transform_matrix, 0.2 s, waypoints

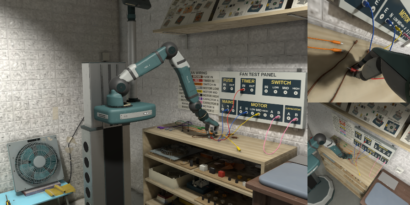R 259 532 15, -14 11 -98, 59 81 0, 1, tips 13 34 125, 16 55 126, 6 45 62. Base. Camera 1319 -800 457, -76 63 -14, 64 77 -1
matrix: -0.796 0.589 -0.140 0.259 0.580 0.808 0.107 0.532 0.176 0.004 -0.984 0.015; gripper: 0.001; thumb: 0.013 0.034 0.125; index: 0.016 0.055 0.126; middle: 0.006 0.045 0.062
base: 0.000 0.000 0.000

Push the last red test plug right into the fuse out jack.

matrix: -0.696 0.690 -0.198 0.257 0.662 0.724 0.195 0.534 0.278 0.005 -0.960 0.013; gripper: 0.000; thumb: 0.016 0.047 0.122; index: 0.019 0.044 0.122
